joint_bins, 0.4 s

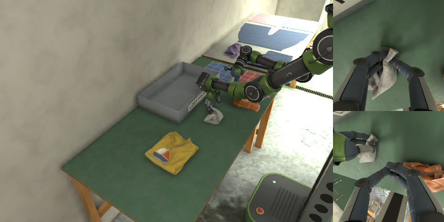R joints 5 13 84 66 -97 94, 544 -99 112, 0 44 -90, 0 -90 -44, 0, tips 0 -5 145, 12 4 146, -12 5 146. L joints -14 34 45 39 -89 73, 602 19 19, 1 0 -100, -44 -90 0, 0, tips 0 8 145, 12 -8 146, -12 -9 146. Torso joints 698. Base. Camera 53 1164 1004, 49 -61 -62, -80 -59 -4

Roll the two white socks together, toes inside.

128 128 129 128 128 128 0 128 128 128 128 128 128 128 128 128 130 108 177 133 116 143 0 128 128 128 128 128 128 128 128 128 128 128 128 128
